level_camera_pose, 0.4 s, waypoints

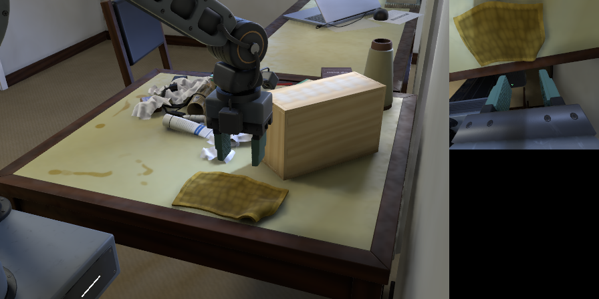R 10 394 704, 1 100 0, 93 -1 -38, 50. Camera 1256, -2 48 88, 100 4 0
R503598426501600500593499462050

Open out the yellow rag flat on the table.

R479620448498600502592503462036
